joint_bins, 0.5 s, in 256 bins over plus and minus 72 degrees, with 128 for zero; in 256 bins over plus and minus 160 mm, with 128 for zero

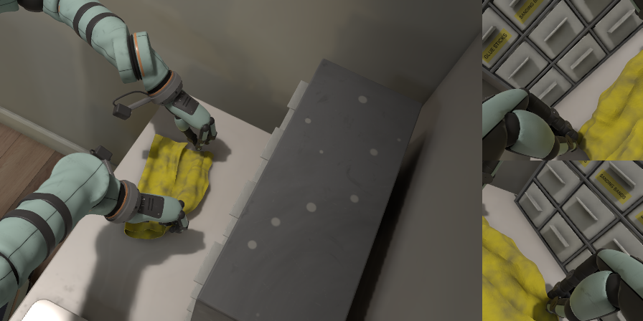R joints 120 25 -108 85 -146 67 -92, 633 61 39, 21 6 -98, 98 3 21, 0, tips 13 33 105, 18 43 106, 3 41 105. L joints 57 58 -32 100 66 -70 53, 653 226 39, 19 -9 -98, -95 22 -21, 0, tips 11 -36 104, 18 -41 105, 3 -42 105. Torso joints 139. Camera 668 -277 874, 7 50 -86, 98 11 14

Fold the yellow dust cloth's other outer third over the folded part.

128 128 128 128 128 128 128 0 128 128 128 128 128 128 128 128 128 131 127 126 124 133 125 126 40 128 140 129 129 118 129 128 117 129 128
